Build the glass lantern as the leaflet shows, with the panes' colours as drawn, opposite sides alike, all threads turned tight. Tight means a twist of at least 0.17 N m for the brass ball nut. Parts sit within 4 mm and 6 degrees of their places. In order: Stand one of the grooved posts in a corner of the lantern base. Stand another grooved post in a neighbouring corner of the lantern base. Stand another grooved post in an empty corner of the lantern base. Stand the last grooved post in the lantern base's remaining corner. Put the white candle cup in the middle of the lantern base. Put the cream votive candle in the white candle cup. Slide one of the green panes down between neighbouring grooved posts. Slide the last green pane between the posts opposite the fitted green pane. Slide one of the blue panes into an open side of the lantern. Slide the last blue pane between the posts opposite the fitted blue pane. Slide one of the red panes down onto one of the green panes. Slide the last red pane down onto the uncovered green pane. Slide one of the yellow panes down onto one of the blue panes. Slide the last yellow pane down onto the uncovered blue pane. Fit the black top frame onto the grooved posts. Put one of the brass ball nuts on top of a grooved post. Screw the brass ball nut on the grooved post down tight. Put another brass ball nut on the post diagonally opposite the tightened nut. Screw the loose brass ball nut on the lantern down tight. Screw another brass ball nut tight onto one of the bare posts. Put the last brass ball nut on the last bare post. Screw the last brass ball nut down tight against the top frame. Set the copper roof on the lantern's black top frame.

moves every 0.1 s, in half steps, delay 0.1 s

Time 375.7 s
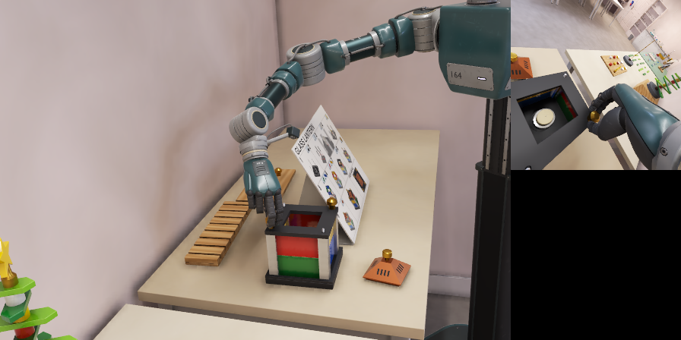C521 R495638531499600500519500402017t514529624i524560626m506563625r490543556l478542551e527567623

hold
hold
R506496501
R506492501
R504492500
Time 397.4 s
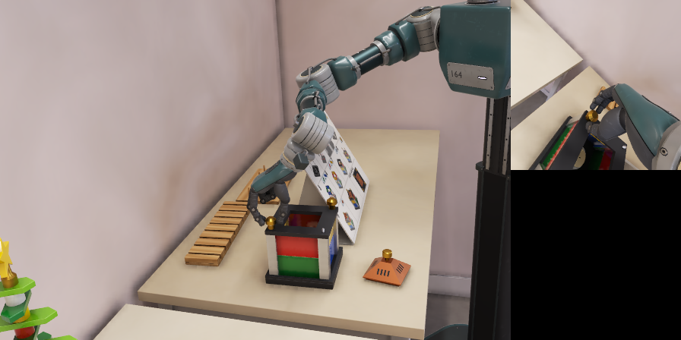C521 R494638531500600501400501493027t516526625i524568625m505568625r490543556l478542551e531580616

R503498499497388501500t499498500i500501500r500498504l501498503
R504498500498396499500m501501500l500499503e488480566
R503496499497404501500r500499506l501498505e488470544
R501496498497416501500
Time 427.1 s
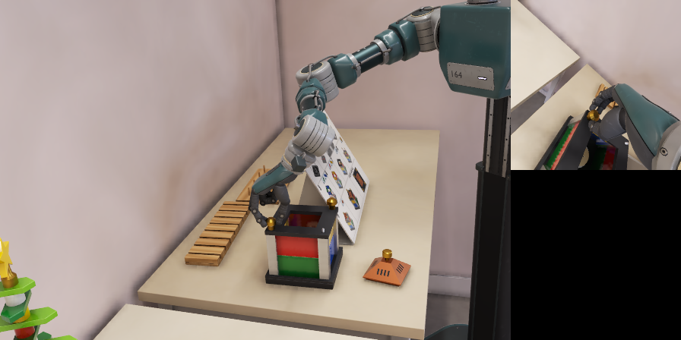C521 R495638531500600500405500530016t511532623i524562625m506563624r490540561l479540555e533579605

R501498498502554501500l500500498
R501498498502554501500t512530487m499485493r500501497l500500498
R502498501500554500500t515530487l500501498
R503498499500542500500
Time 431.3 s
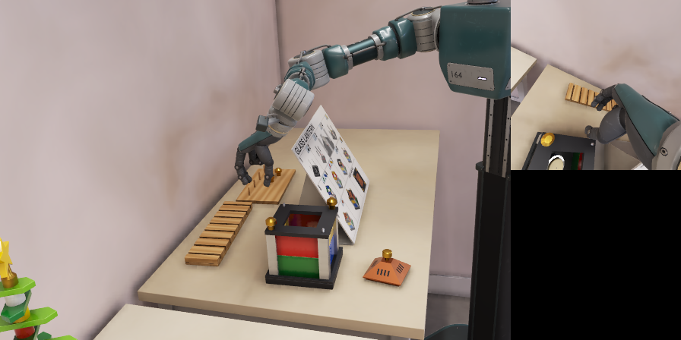C521 R485622556500600500411500545040t515519625i523574626m506574626r490540566l478539560e527572627

R469528619502444501500e509498656
R476528616500446500500e522492652
R483530615500446500500e535488645
R490530614500448500500e548486638
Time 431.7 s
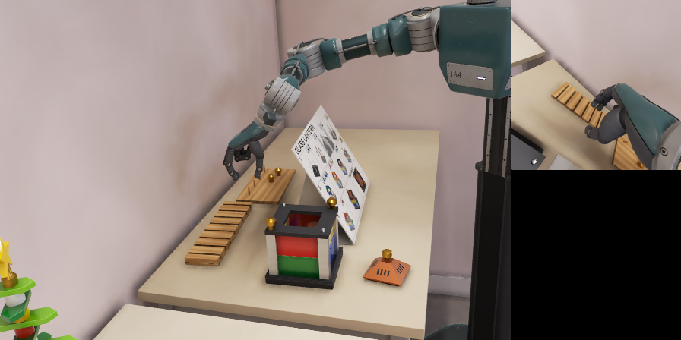C521 R479628582500600500400500506040t515519625i523574626m506574626r490540566l478539560e531570660

R498530616500448500500e556482626
R505530620499446502500e564472619
R509532625499444502500
R514532620498444499500
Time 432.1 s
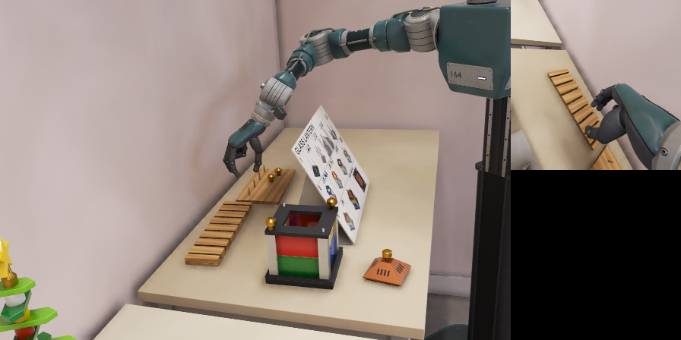C521 R480635608500600501406500466040t515519625i523574626m506574626r490540566l478539560e545565685

R518530613498446499500
R518526600500454500500
R516522585499462502500
R516520578500464500500
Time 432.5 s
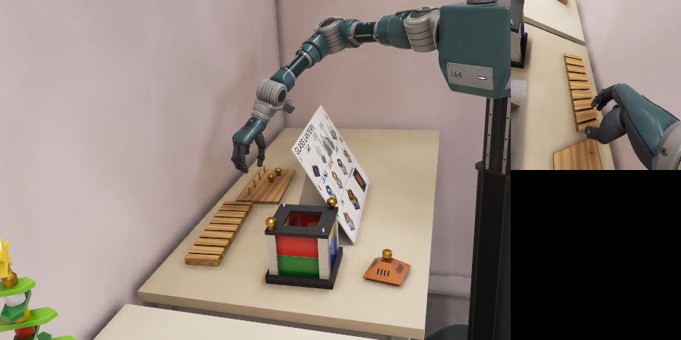C521 R483641630500600500423500436040t515519625i523574626m506574626r490540566l478539560e556559697

R518520577502464501500
R521520576502464501500
R522520575500464500500
R524520578500462500500
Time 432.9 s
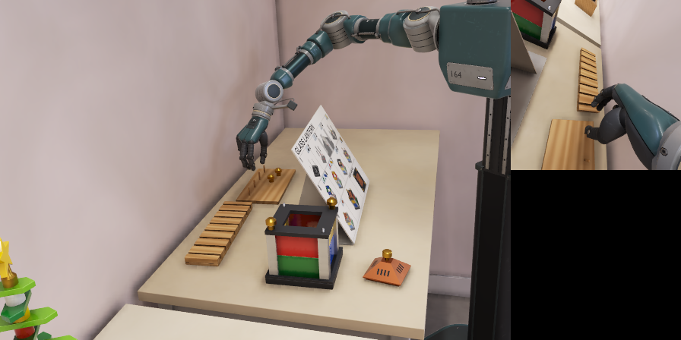C521 R487646647500600501442501418040t515519625i523574626m506574626r490540566l478539560e561557701

R530524593500460500500
R536528604499460502500
R534526599499468502500
R529520583500480500500
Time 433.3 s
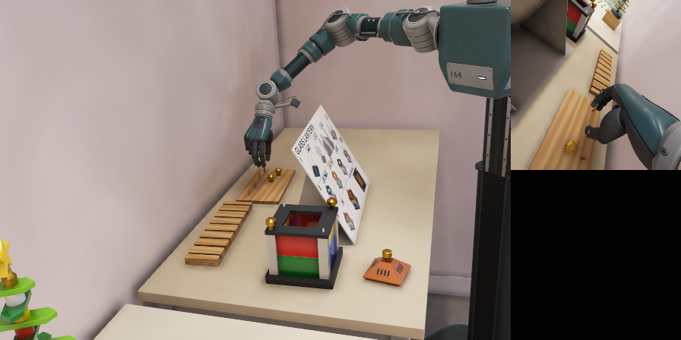C521 R492651665500600500464500407040t515519625i523574626m506574626r490540566l478539560e563555703

R523514559500488500500
R516510538500494500500
R510504519
hold
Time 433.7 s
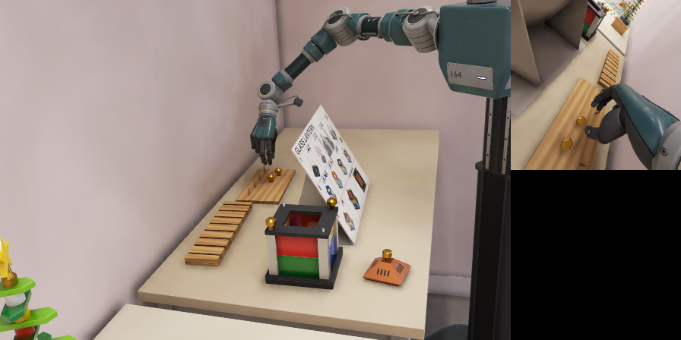C521 R496654677500600500471500404040t515519625i523574626m506574626r490540566l478539560e564555704

hold
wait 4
R504498497
hold
R504498497
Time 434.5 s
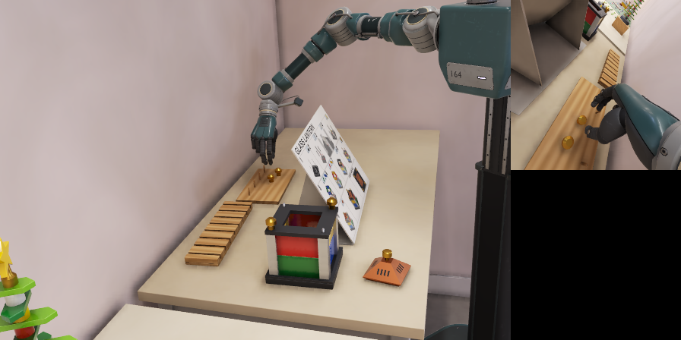C521 R496654677500600500471500404040t515519625i523574626m506574626r490540566l478539560e564555704

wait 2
R503502499
R501518498
R500536496
R499544497
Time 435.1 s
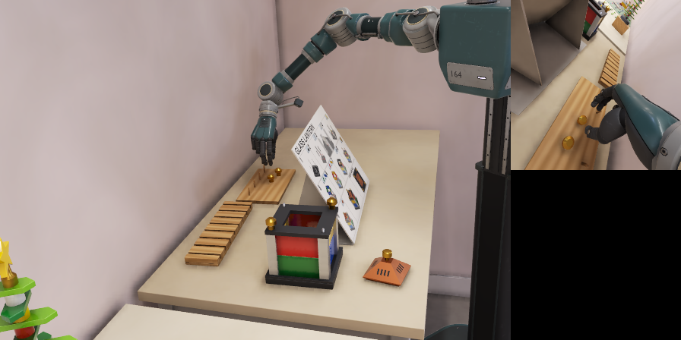C521 R496657677500600500471500404040t515519625i523574626m506574626r490540566l478539560e562557702

R500544496
R501542498502498501500
R503536499
R503530499500500500500
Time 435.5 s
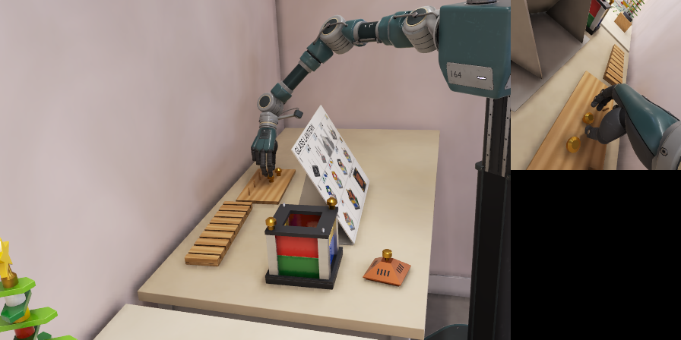C521 R495666677500600500472500404040t515519625i523574626m506574626r490540566l478539560e559563699

R503518499
hold
hold
hold
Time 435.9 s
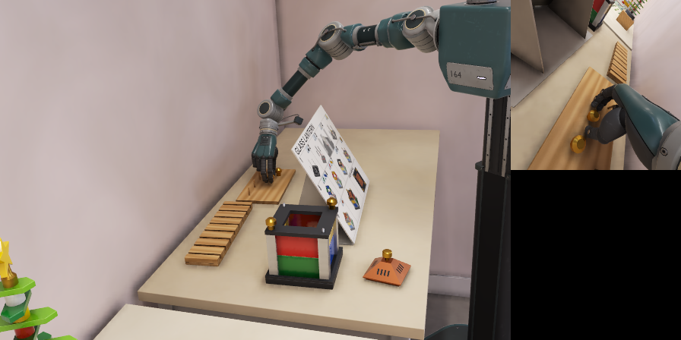C521 R495670677500600500472500404040t515519625i523574626m506574626r490540566l478539560e558565698

Rt500503500i500497500m500497500
Rt500506500i500494500m500494500
Ri500494500
Rt500505500i500494500m500494500
Rt500505500i500494500m500494500
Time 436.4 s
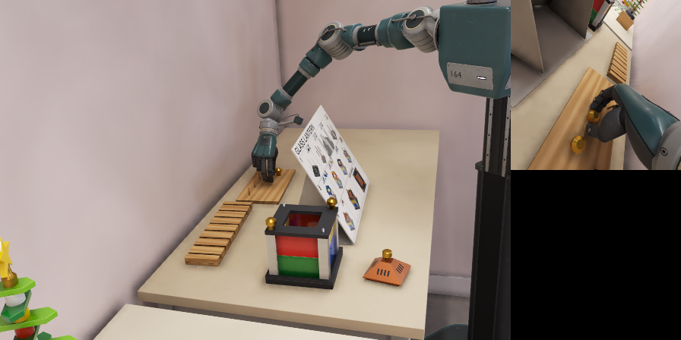C521 R495670677500600500472500404028t515525625i523568626m506568626r490540566l478539560e558565698

Rt500505500i500494500m500494500
Rt500505500i500493500m500494500
Rt500502499i500497499m500498499
Rt501508498i499496498m500497498r500500499l501500499
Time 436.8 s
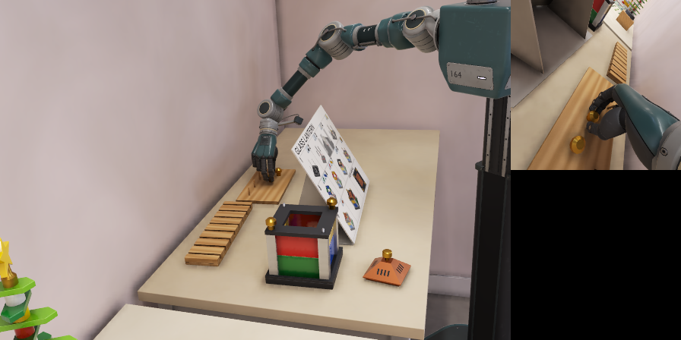C521 R495670677500600500472500404020t515528625i524562626m506562626r490540566l478539560e558565698

Rt502515495i499494497m500495497r500500497l501500497
Rt502517495i499492498m500493497
Rr500500497l501500497
Ri498491497m499492497r500500497l501500497
